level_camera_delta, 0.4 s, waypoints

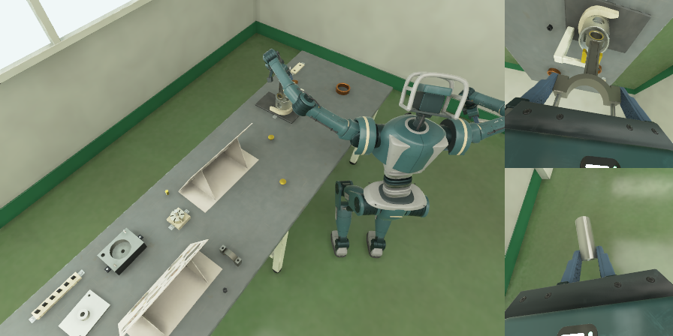R 1264 1345 1305, 60 78 -17, -27 0 -96, 28. L 147 1125 1441, 33 84 42, -80 1 61, 108. Base. Camera 1409, -1 81 59, 100 1 0

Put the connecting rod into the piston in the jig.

R500499499500500500491 L518503522501500500490
